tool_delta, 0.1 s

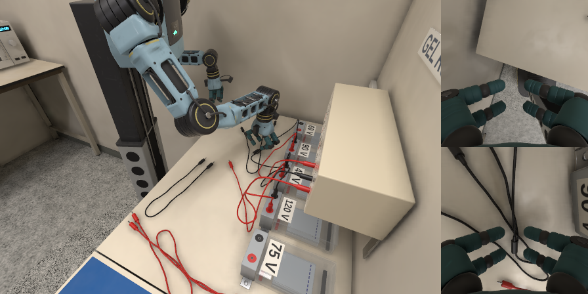R 155 561 694, 0 100 0, 69 0 -72, 24, tips 19 -20 109, 19 20 109, -19 21 109, -19 -20 109. L -20 524 1018, 14 99 -2, -13 0 -99, 24, tips 19 20 109, 19 -20 109, -19 -20 109, -19 20 109. Base. Camera 580, -1 63 78, 100 2 0

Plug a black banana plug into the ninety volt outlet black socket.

R500501500500503500498t500501499i500498499m500498499r500502499 L500500500500500500501t500500500i500500500m500499500r500500500 B500500500
